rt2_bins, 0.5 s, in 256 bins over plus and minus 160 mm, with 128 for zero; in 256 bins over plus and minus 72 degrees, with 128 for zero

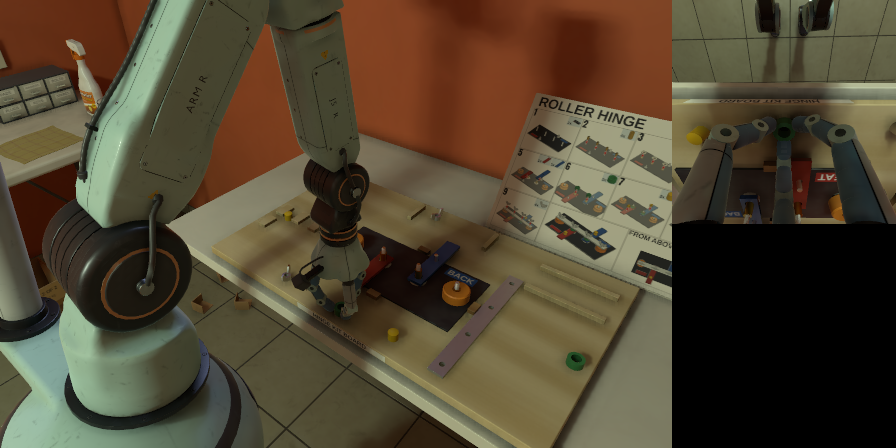R 290 -42 37, 0 0 -100, 53 85 0, 21, tips 0 -18 146, 17 9 146, -16 9 146. Base. Camera -188 -453 650, 62 54 -57, 64 -77 -4

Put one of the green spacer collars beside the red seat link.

0 129 128 138 128 128 128 247 128 132 126 124 126 126 133 126 126 128 128 128
